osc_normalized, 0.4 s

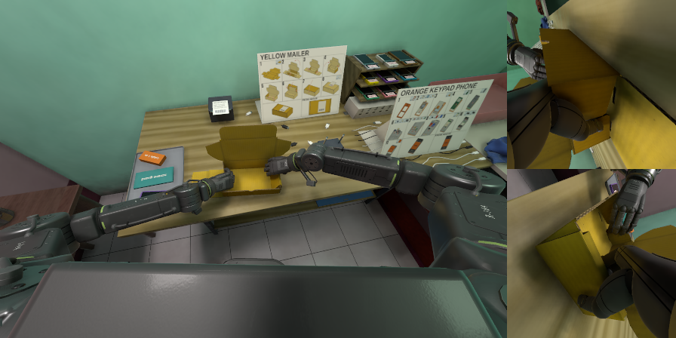R 480 -80 29, 40 4 -92, -13 99 -1, 20, tips 13 25 103, 19 59 105, 3 57 105, -10 53 101, -23 53 92. L 457 115 26, 79 10 -60, -8 100 6, 0, tips 13 -33 104, 18 -42 105, 4 -42 105, -11 -40 102, -23 -40 91. Base. Head 1 57. Camera 122 1 608, 54 1 -84, 1 -100 0

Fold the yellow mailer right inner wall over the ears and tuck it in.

[0.003, 0.000, 0.000, -0.004, 0.013, -0.011, 0.87, -0.007, -0.044, 0.027, -0.004, 0.024, 0.011, 0.003, 0.008, 0.007, -0.001, 0.012, 0.010, 0.000, 0.000, 0.000, 0.000, 0.000, 0.000, 0.000, 0.000, 0.000, 1.00, 0.000, 0.000, 0.000, 0.000, 0.000, 0.000, 0.000, 0.000, 0.000, 0.000, 0.000, 0.000, 0.000, 0.000, 0.000, 0.000, 0.000, 0.000, 0.000, 0.000]
